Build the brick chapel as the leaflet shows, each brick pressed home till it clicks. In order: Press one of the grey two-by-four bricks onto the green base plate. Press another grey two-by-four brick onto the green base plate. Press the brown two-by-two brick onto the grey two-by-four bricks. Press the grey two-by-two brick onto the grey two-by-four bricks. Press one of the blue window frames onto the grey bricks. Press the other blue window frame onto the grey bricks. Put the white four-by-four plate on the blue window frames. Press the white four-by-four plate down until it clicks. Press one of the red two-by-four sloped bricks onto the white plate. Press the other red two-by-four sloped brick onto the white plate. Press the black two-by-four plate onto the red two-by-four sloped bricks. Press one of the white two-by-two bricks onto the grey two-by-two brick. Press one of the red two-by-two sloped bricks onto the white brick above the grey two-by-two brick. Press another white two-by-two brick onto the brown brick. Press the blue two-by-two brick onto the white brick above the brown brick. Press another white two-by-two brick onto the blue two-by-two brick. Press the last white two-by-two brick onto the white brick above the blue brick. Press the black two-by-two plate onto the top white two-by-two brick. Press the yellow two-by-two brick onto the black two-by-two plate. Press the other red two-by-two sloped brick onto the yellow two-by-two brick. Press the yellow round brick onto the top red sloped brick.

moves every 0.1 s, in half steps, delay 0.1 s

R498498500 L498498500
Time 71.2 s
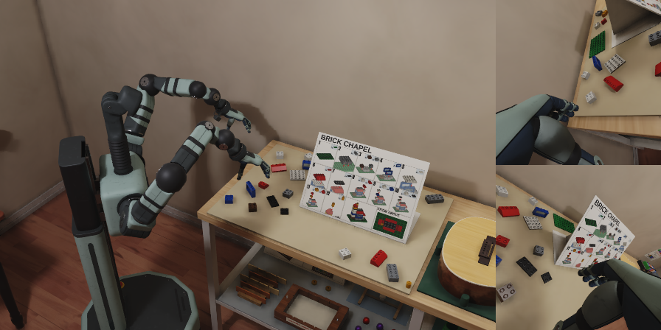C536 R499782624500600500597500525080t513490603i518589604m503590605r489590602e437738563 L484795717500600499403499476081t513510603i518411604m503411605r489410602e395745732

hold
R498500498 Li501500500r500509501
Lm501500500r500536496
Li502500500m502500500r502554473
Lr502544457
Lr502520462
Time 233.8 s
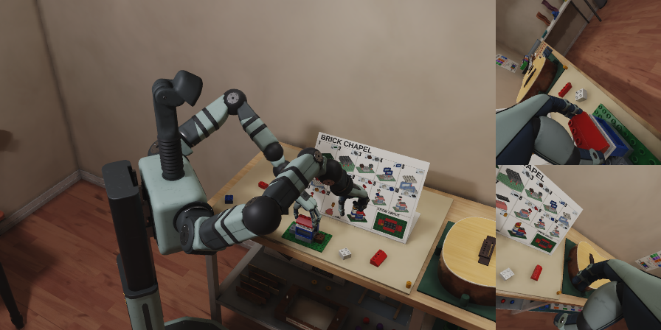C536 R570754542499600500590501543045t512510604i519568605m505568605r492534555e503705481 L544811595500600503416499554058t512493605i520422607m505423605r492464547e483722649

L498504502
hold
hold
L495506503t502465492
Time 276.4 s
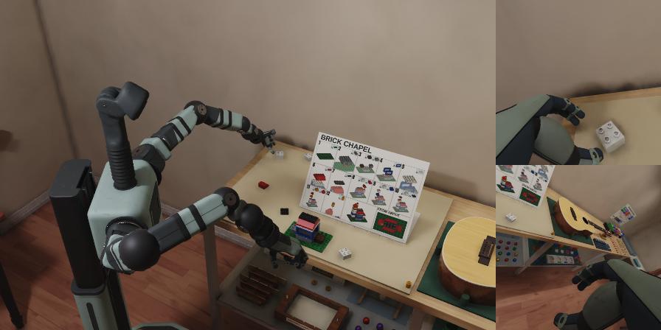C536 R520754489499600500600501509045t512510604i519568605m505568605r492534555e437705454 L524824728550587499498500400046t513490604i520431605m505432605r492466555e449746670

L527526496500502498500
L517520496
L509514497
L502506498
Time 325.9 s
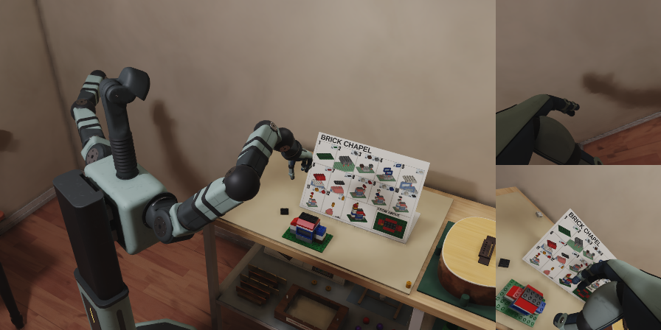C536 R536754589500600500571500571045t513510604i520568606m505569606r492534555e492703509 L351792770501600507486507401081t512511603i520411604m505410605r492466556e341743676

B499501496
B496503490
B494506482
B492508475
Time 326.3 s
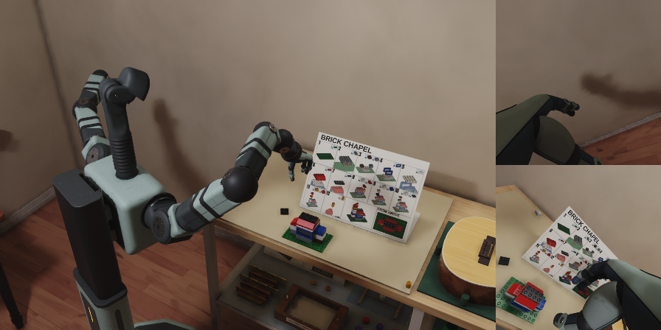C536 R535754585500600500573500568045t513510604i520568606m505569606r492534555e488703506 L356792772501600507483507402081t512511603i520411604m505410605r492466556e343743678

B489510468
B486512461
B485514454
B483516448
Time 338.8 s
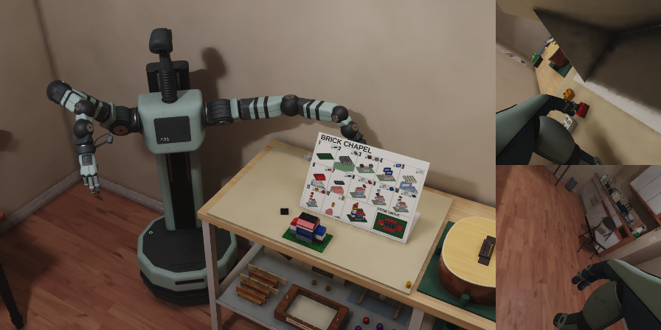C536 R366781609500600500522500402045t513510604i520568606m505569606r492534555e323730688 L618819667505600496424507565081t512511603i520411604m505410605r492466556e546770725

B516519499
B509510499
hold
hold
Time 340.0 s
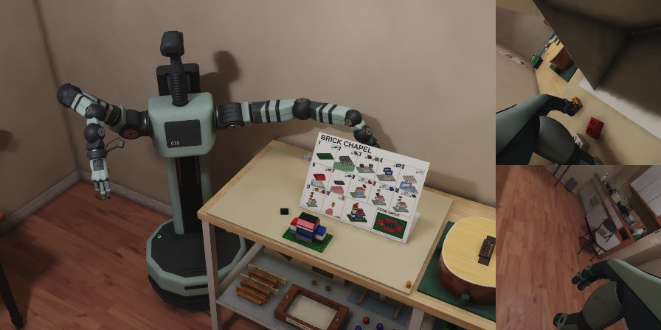C536 R373781604500600500521500402045t513510604i520568606m505569606r492534555e329730684 L625819662505600496424507565081t512511603i520411604m505410605r492466556e551770721

L504504503500498500500
L507510505500496500500
L511518508502496500500
L515522508502496502500
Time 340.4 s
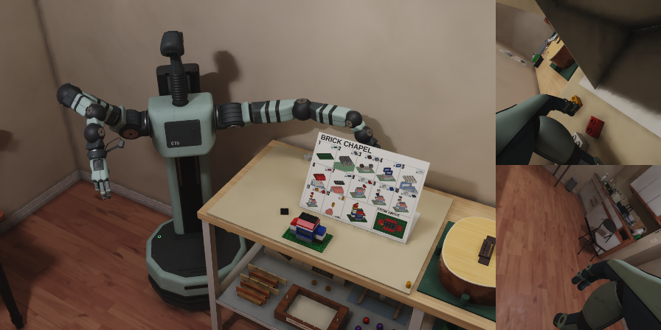C536 R374781604500600500521500402045t513510604i520568606m505569606r492534555e329730684 L627821662505600496423506564081t512511603i520411604m505410605r492466556e551770720

L509522505500496502500
L502518502
L499518504
L497518504
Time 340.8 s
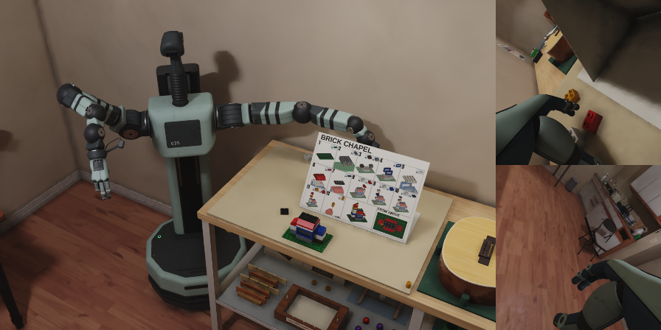C536 R374781604500600500521500402045t513510604i520568606m505569606r492534555e329730684 L629826663504600497422505562081t512511603i520411604m505410605r492466556e551772717

L498514502
L498508500
L498504502
hold
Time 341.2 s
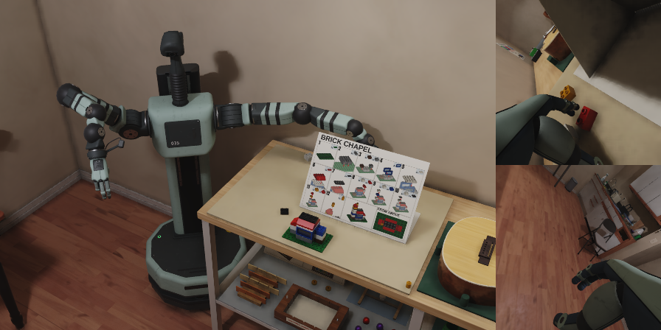C536 R374781604500600500521500402045t513510604i520568606m505569606r492534555e329730684 L629830663504600497422505562081t512511603i520411604m505410605r492466556e551773717

hold
L498496502
hold
B499499500
B499498500
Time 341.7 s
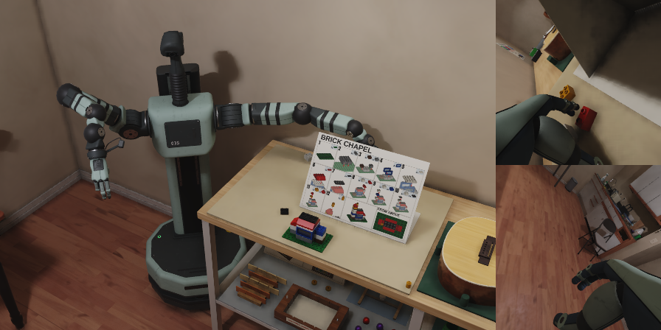C536 R373781604500600500521500402045t513510604i520568606m505569606r492534555e329730685 L629830663504600497422505562081t512511603i520411604m505410605r492466556e551773717

B498497500
B497496500
B495495500
B495494500
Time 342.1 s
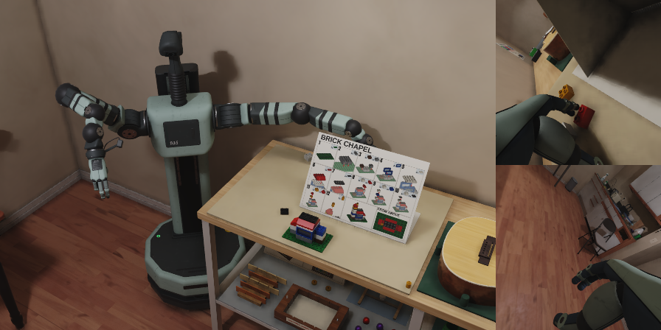C536 R372781605500600500521500402045t513510604i520568606m505569606r492534555e327730686 L627830664504600497422505562081t512511603i520411604m505410605r492466556e549773718

B494493500
B494493500
B494493500
B494492500
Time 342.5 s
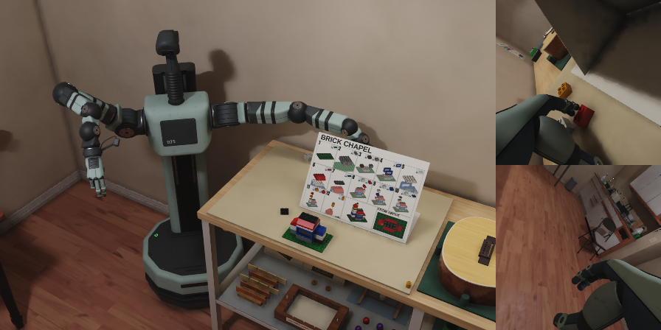C536 R368781608500600500521500402045t513510604i520568606m505569606r492534555e324730688 L624830666504600497422505562081t512511603i520411604m505410605r492466556e546773720

B494492500
B494493500
B494493500
B495493500
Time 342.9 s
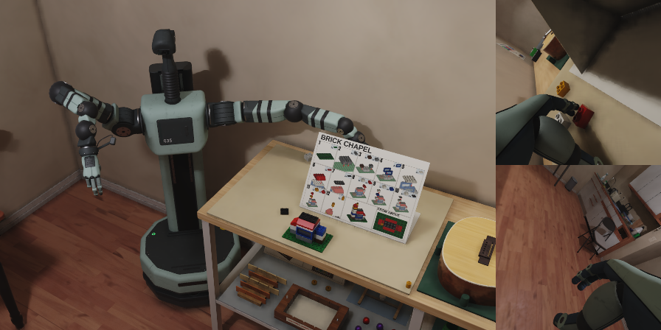C536 R365781610500600500521500402045t513510604i520568606m505569606r492534555e321730690 L620830668504600497422505562081t512511603i520411604m505410605r492466556e543773722

B495494500
B496496500
B497497500
L498498502 B498498500
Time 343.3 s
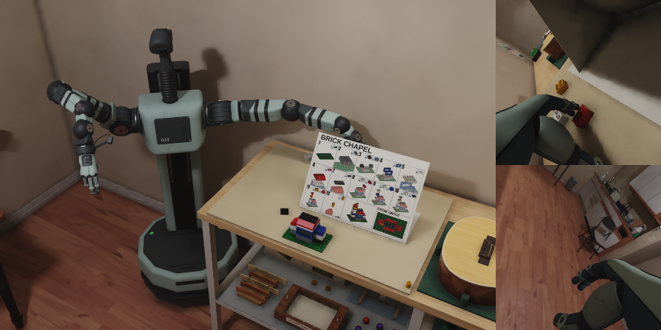C536 R362781611500600500521500402045t513510604i520568606m505569606r492534555e318730692 L618830670504600497422505562081t512511603i520411604m505410605r492466556e540773724

hold
B499499500
B499498500
B498497500
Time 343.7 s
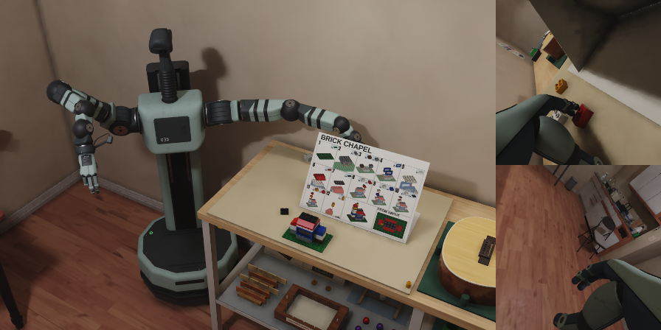C536 R362781612500600500521500402045t513510604i520568606m505569606r492534555e317730692 L617830670504600497422505562081t512511603i520410604m505410605r492466556e539773725

B497497500
B496496500
B496494500
B495493500
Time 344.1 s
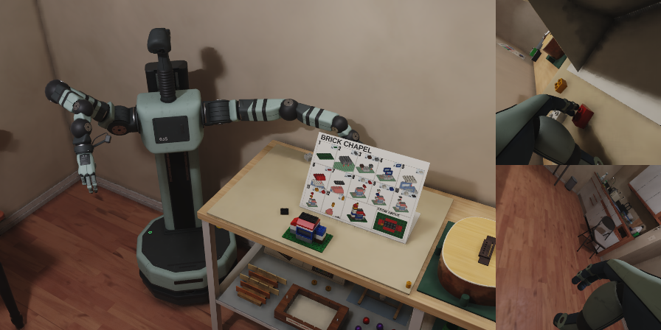C536 R360781613500600500521500402045t513510604i520568606m505569606r492534555e315730693 L615830672504600497422505562081t512511603i520410604m505410605r492466556e537773726

B494493500
B494493500
B494492500
B494492500
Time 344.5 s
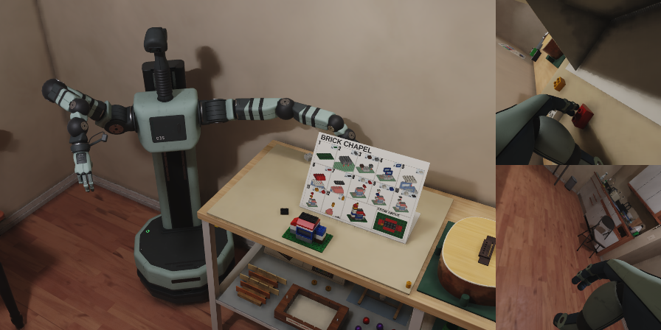C536 R356781615500600500521500402045t513510604i520568606m505569606r492534555e311730696 L611830674504600497422505562081t512511603i520411604m505410605r492466556e534773728

B494493500
B494493500
B494493500
B495494500
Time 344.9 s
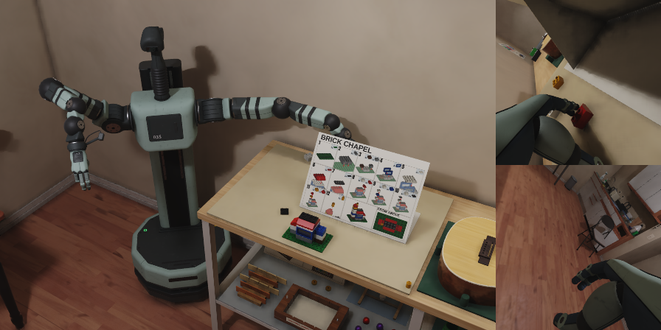C536 R352781617500600500521500402045t513510604i520568606m505569606r492534555e308730698 L608830676504600497422505562081t512511603i520411604m505410605r492466556e530773730

B496495500
B496496500
B497497500
hold
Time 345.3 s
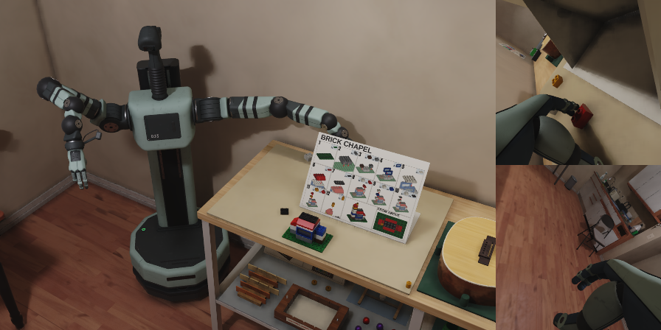C536 R350781619500600500521500402045t513510604i520568606m505569606r492534555e306730699 L606830678504600497422505562081t512511603i520411604m505410605r492466556e528773732

B499498500
B496494500
B489487500
B481478500
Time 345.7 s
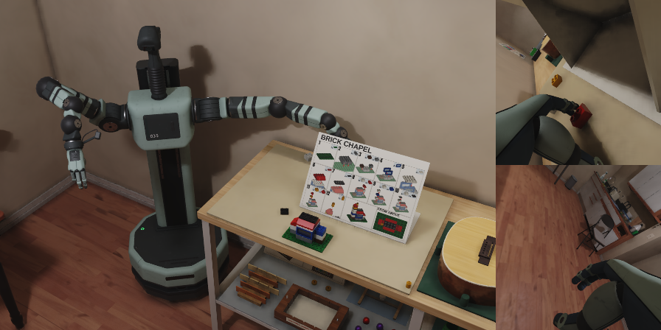C536 R348781620499600500521500402045t513510604i520568606m505569606r492534555e302730701 L604830679504600497422505562081t512511603i520409604m505409605r492466556e525773734

B475469500
Li500502501m500502501 B469462500
B465457500
B462453501
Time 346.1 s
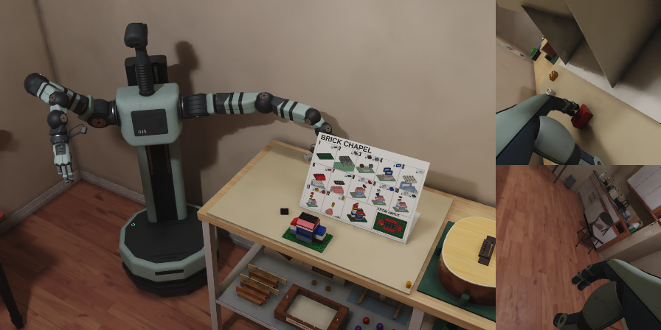C536 R329781632500600500521500402045t513510604i520568606m505569606r492534555e285730712 L585830690504600496422505562081t512511603i520411604m505411605r492466556e507773745

B460451501
Lm500499500 B459451500
B461453500
B463455500
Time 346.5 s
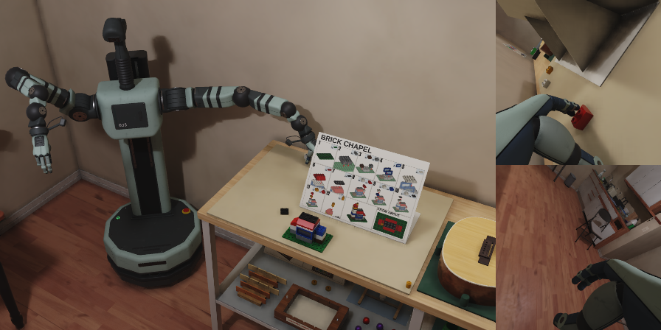C536 R305781647500600500521500402045t513510604i520568606m505569606r492534555e261730727 L561829706504600496422505562081t512511603i520411604m505410606r492466556e484773760

B467459500
B472466500
B478473500
B485481500
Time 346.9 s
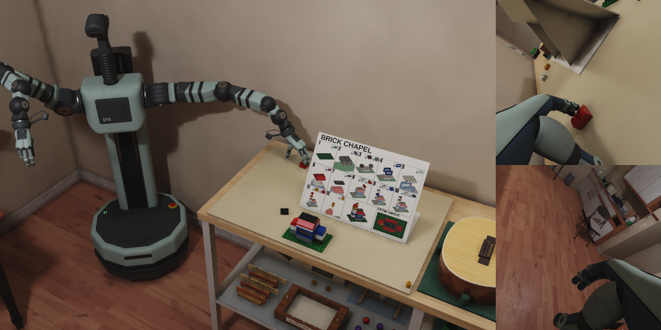C536 R289781656500600500522500402045t513510604i520568606m505569606r492534555e247730735 L545829716504600497422505562081t512511603i520411604m505410606r492466556e469773768

L502504500500500500500i500499500 B492490500
hold
L504502501
hold
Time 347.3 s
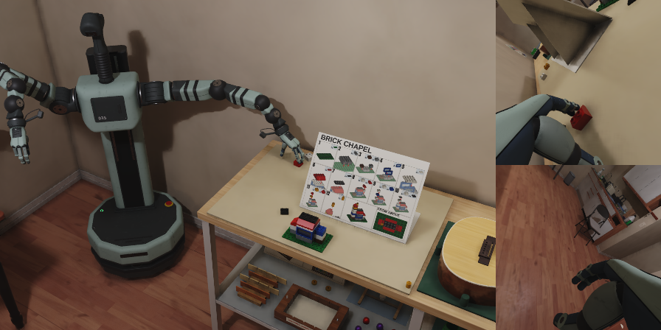C536 R286781658500600500521500402045t513510604i520568606m505569606r492534555e242730739 L541830718504600497422505562081t512511603i520411605m505410606r492466556e464773772

hold
hold
hold
hold
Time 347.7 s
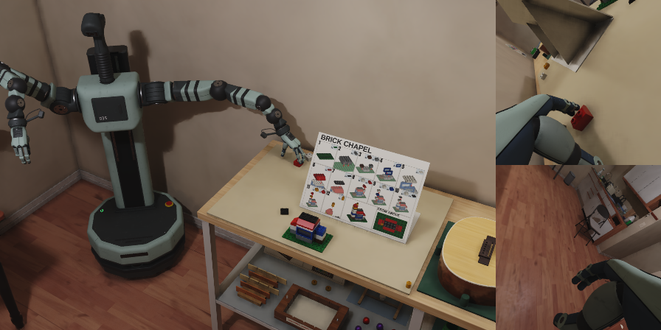C536 R286781659500600500521500402045t513510604i520568606m505569606r492534555e241730739 L541830718504600496422505562081t512511603i520412605m505410606r492466556e464773772

hold
hold
hold
L498482502
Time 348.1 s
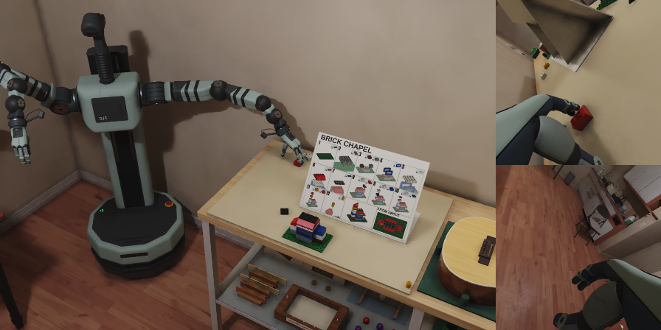C536 R286781659500600500521500402045t513510604i520568606m505569606r492534555e241730739 L542830718504600497422505562081t512511603i520412605m505410606r492466556e464773772

L498468500
L499460492500494500500
L500460486500486498500
L498468486498484498500
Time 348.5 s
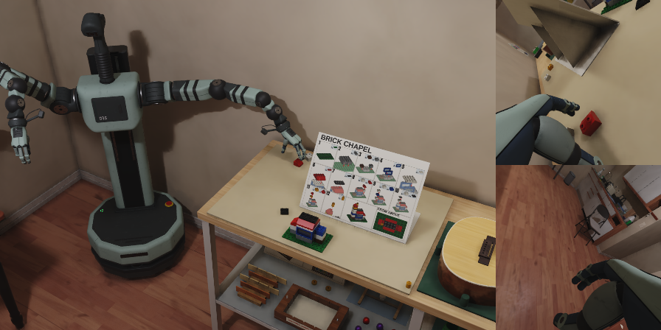C536 R286781659500600500521500402045t513510604i520568606m505569606r492534555e241730739 L542822716505600497419506558081t512511603i520412605m505410606r492466556e462770768

L498482488498484498500
L497490493
hold
hold
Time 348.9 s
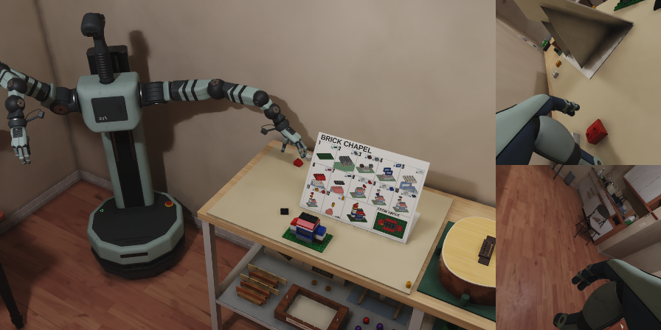C536 R286781659500600500521500402045t513510604i520568606m505569606r492534555e241730739 L542820714506600496415507552081t512511603i520412605m505410606r492466556e462769766

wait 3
L496496501
hold
L496498501
hold
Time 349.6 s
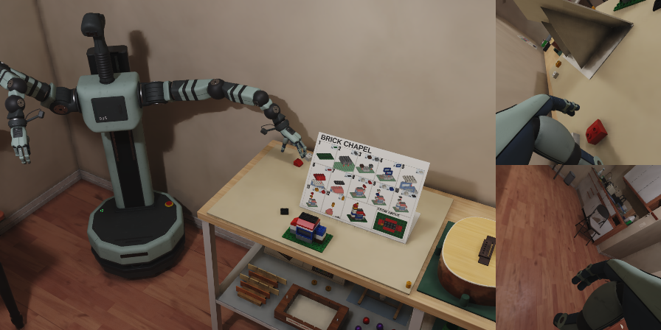C536 R286781659500600500521500402045t513510604i520568606m505569606r492534555e241730739 L542820714506600497415507552081t512511603i520412605m505410606r492466556e462768766

hold
hold
B503504500
B509511501
B515518501
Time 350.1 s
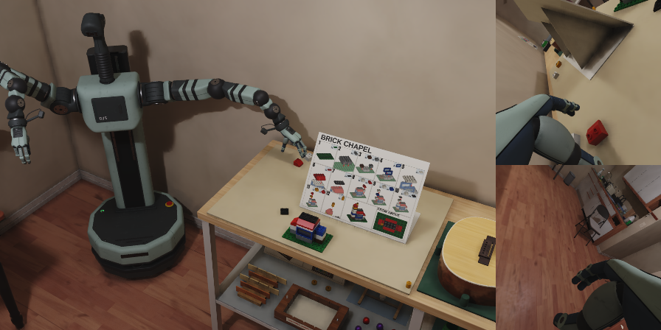C536 R287781658500600500522500402045t513510604i520568606m505569606r492534555e244730737 L543819713506600496415507552081t512511603i520412605m505410606r492466556e464769765

B521525502
B526531502
B530537503
B534542503
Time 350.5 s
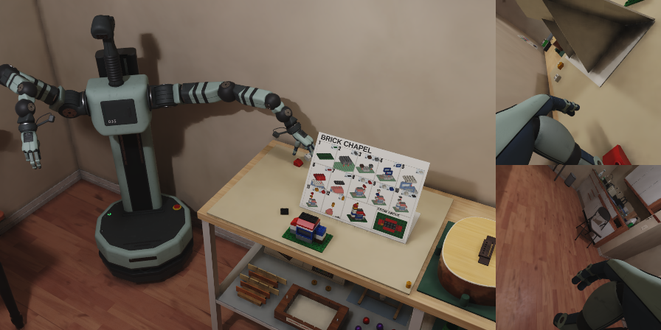C536 R304781648500600500522500403045t513510604i520568606m505569606r492534555e259730728 L559820705506600497414507551081t512511603i520412605m505410606r492466556e479769757

B538547503
B540549503
B542551504
B543552504
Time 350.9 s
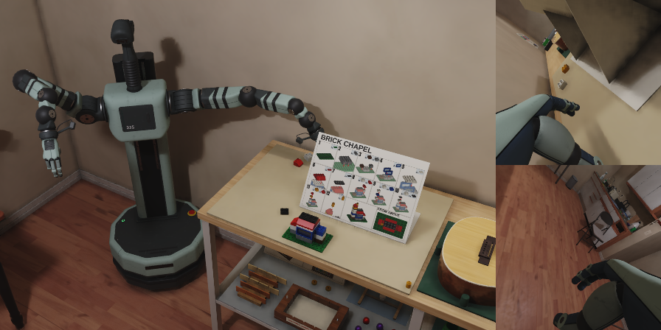C536 R326781635500600500523500403045t513510604i520568606m505569606r492534555e277730716 L581820694506600497414507551081t512511603i520412605m505410606r492466556e497769747

B542552503
B541551503
B539549504
B536545503
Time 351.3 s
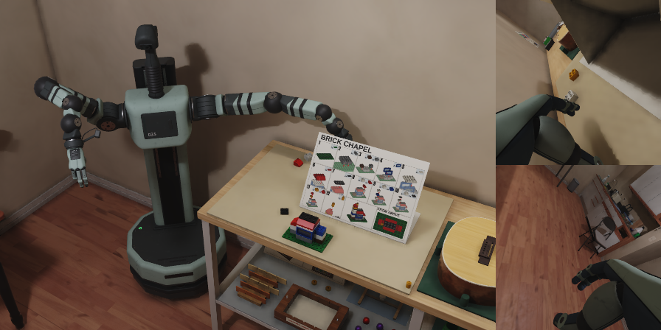C536 R356781618500600500524500403045t513510604i520568606m505569606r492534555e309730697 L610820680506600497413507549081t512511603i520412605m505410606r492466556e529768731

B533540503
B529535502
B523528502
B518522502
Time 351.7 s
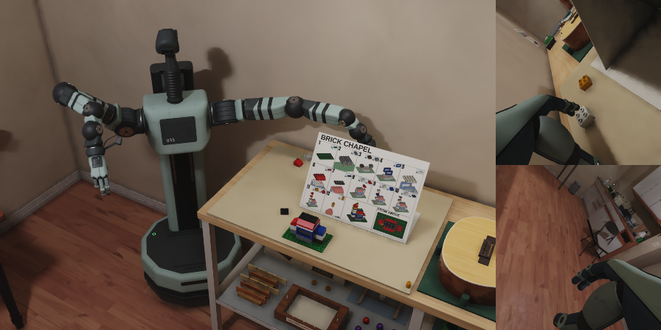C536 R375781607500600500525500403045t513510604i520568606m505569606r492534555e327730686 L629821671505600497413506549081t512511603i520412605m505410606r492466556e546768722

B513516501
B507508500
hold
hold
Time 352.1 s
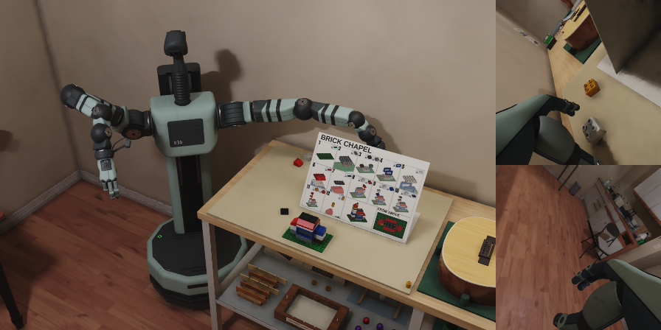C536 R380781604500600500525500403045t513510604i520568606m505569606r492534555e332730683 L634820669505600497413506549081t512511603i520412605m505410606r492466556e551768719

hold
hold
hold
hold
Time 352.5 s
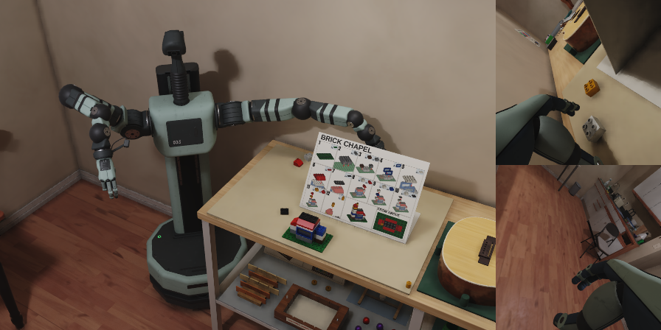C536 R380781604500600500525500403045t513510604i520568606m505569606r492534555e332730683 L633820669506600497413507549081t512511603i520412605m505410606r492466556e551769719

hold
hold
L501504504500500502500
L507514505502500502500
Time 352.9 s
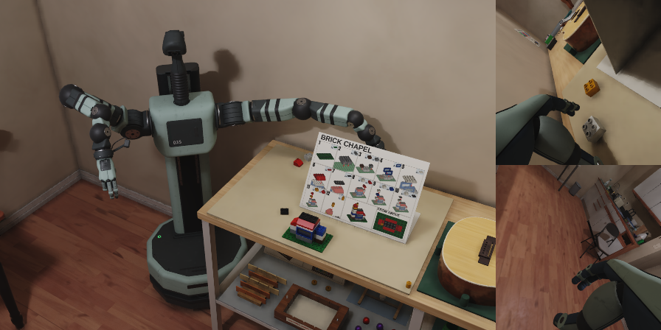C536 R379781604500600500525500403045t513510604i520568606m505569606r492534555e332730683 L633821669505600497413506549081t512511603i520412605m505410606r492466556e551769717

L508520503502500502500
L506522503
L501520504
L497520504
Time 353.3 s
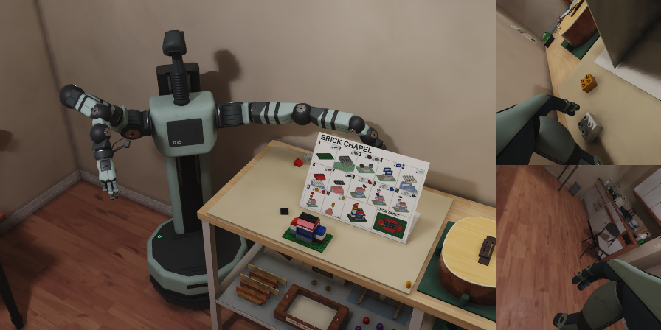C536 R380781604500600500525500403045t513510604i520568606m505569606r492534555e332730683 L635826670504600498413504549081t512511603i520412605m505410606r492466556e551772713

L496516501500500500500
L498510502
hold
hold
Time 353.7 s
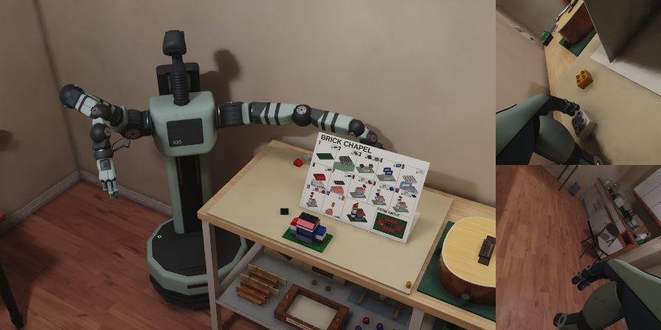C536 R380781604500600500525500403045t513510604i520568606m505569606r492534555e332730683 L635829669504600498413504549081t512511603i520412605m505410606r492466556e551773713

hold
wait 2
L495500503t500497501i500504501m500504500
L497502504t500495502i500505501m500505500
L498502502i500504500
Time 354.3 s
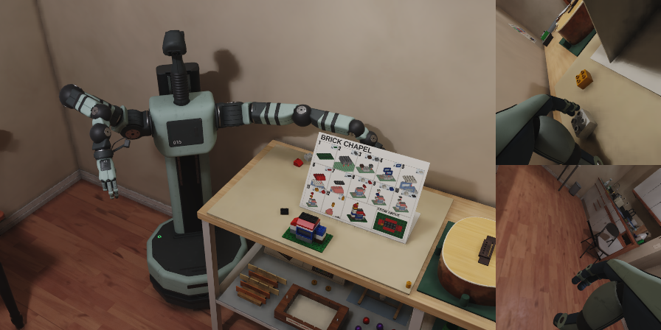C536 R380781604500600500525500403045t513510604i520568606m505569606r492534555e332730683 L635829670503600498413504549081t512509604i520415606m505412606r492466556e551773714

Lt500495501i500500499m500504500
Lt500495500i500498499m500504500
Lm500504500
Lt500497500m500504500
